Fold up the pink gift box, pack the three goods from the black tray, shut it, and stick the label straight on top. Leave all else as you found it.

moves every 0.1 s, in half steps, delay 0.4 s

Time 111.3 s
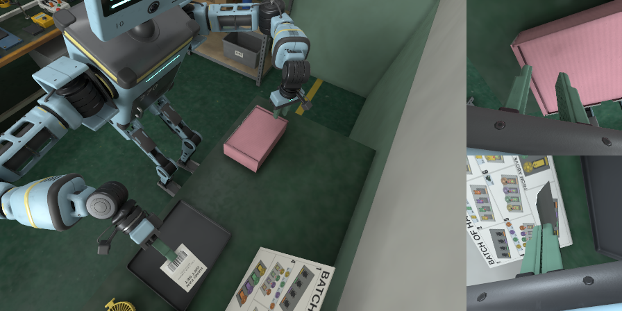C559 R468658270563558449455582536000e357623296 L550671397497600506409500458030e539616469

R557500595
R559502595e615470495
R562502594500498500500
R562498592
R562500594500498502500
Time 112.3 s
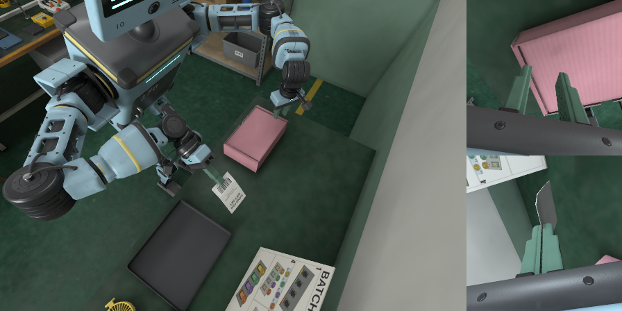C559 R499659322564561452451579536000e413612296 L550671397497600506409500458030e539616469

R540506603496498496500e596496571
R536508605497496494500
R536508607495496493500
R534510607495498493500e580496596
R534508607495498493500e570484605
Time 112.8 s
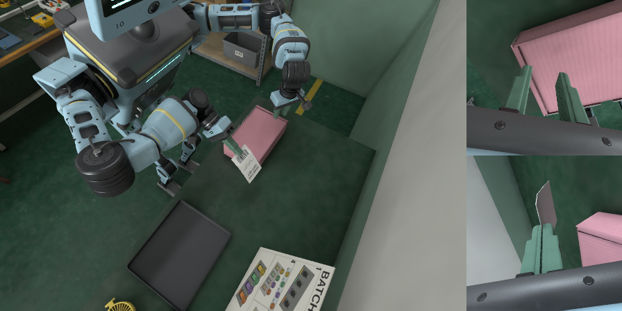C559 R513659349566558453453581534000e441611312 L550671397497600506409500458030e539616469

R531508600495498493500e557480601
R519506563498498496500e532488568
hold
R500498500
hold
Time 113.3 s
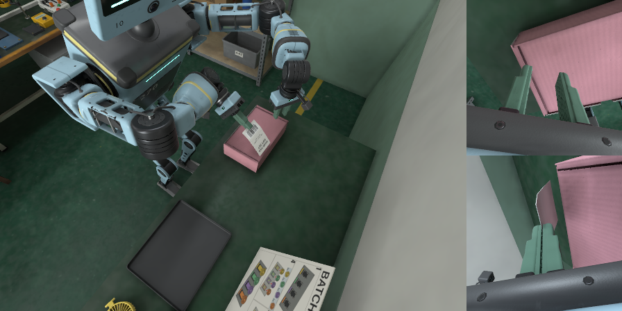C559 R522662378570552452457586529000e461609337 L550671397497600506409500458030e539616469

R500504500 L498502498
R496518500 L490502485500494500500
R492532499500498500500 L480502465500488500500
R492538501 L468502444500490500500e490494448
R492536503 L460506429e484494430
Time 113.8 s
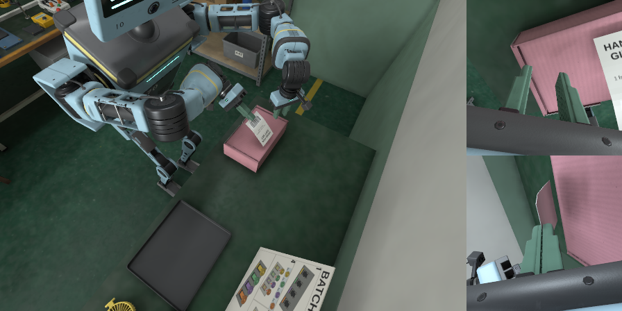C559 R523662383571551452458586529000e462609340 L550671397497600506409500458030e539616469

R489534507 L454512426
R487536509e509510513 L455522436
R487536509e509496525 L465532458
R489532509 L474536477
R489530507 L485534492
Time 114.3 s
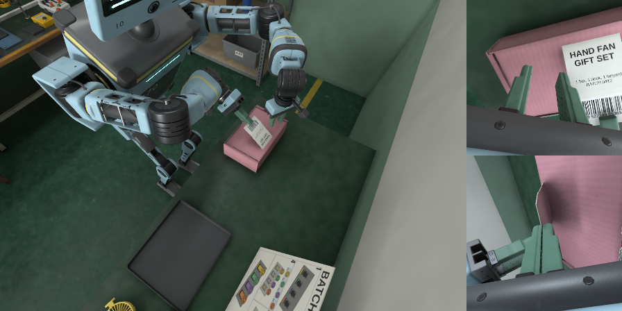C559 R521670384572551452458586528000e464613341 L543672384497600506412500453030e536616455

R489530505 L492534499
R494518503 L498530502
R498506502500502500514 L500522502
R498498502 L500512502
R498496502
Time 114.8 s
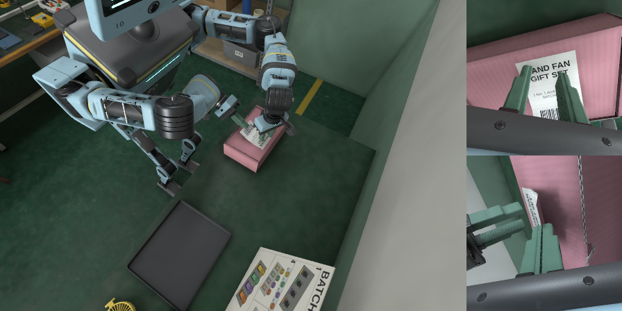C559 R518680386572550453458586528000e466616345 L535682376497600506412500453030e535621449

R496492504
R491488507
R478482516
R462474518502498502500e499478508 Le500504498
R446476484505500509500e482448478
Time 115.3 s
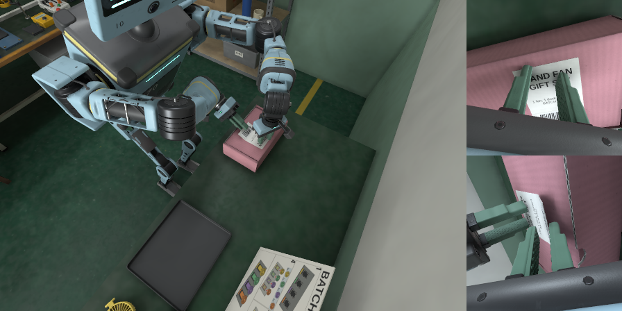C559 R517681386572550452459586529014e466616346 L535684376497600506412500453030e535622449

R437478438510502517500e458440431 L500508502
R441476417515502524500 L498494504
R449472416519500528500 L491480507e501482506
R457466415521500531500 L476474519
R461464415521500531500e394486391 L458482529
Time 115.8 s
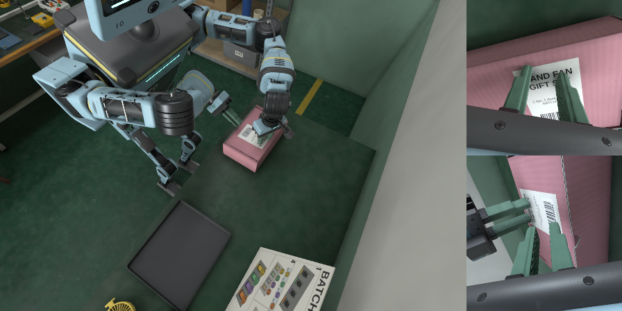C559 R506674383568557454453582532014e462607340 L535684376497600505412500453030e535622449

R464464411519500528500 L463502526
R466466410519500528540 L478518514
R467468406517502528540 L489526507
R468470412515502524540 L496524502
R480482445511500513540 L500516500
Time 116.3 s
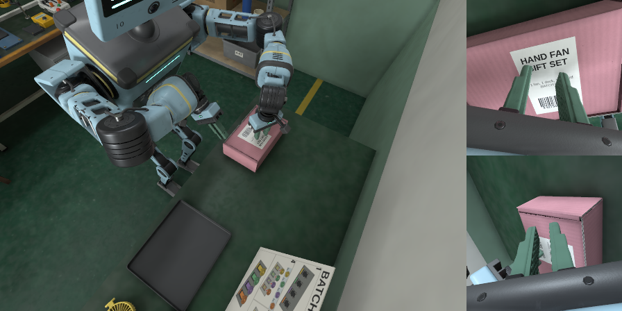C559 R495666363552578465435563543014e436601311 L529680380497600506412500453030e536619454

R492492481504500504536 L500506500
R502500498500500502500 L500492502
L493478505
L474472517
L456482529
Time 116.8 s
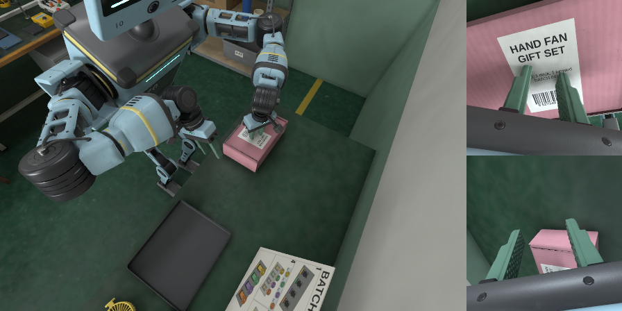C559 R488659343536590476426543551073e416602299 L527684381498600506412501452030e537621454

L463502526e504494517
L478520516e502502504
R500502500 L491526507
L496524502
L500514500
